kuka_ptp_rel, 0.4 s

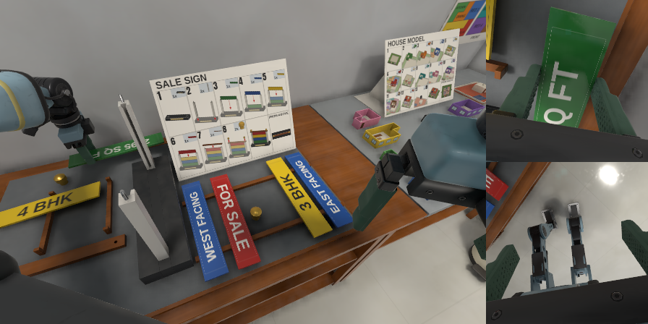R joints 118 32 -58 126 -68 115 -81, 341 -131 345, 0 1 -100, 0 -100 -1, 110. L joints 117 56 -118 47 -71 72 -63, 548 607 79, -1 0 -100, 77 63 0, 54. Torso joints 412. Base. Head 15 46. Camera 188 21 560, 67 18 -72, 26 -97 0

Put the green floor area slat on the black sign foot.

R: PTP_REL {A1 0.11, A2 -0.05, A3 0.06, A4 0.00, A5 0.10, A6 0.04, A7 0.09}
L: PTP_REL {A1 15.99, A2 2.96, A3 -5.28, A4 12.83, A5 -2.65, A6 10.09, A7 23.61}
L: GRIP(44.1)
